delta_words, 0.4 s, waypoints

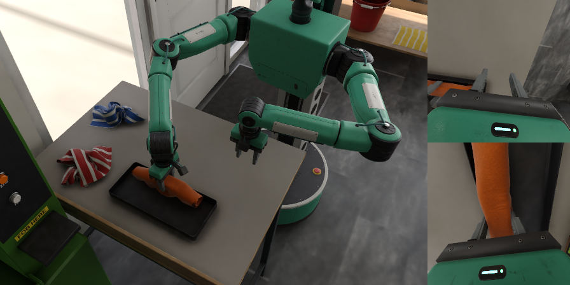R -165 1084 778, 0 100 1, -50 1 -87, 48. L 112 981 808, 0 100 0, 86 0 -50, 50. Base. Camera 1941, 0 75 66, 100 0 0

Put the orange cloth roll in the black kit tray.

R left 11 down 6 near 19 tipaway 0 close 4 L near 1 B500500500
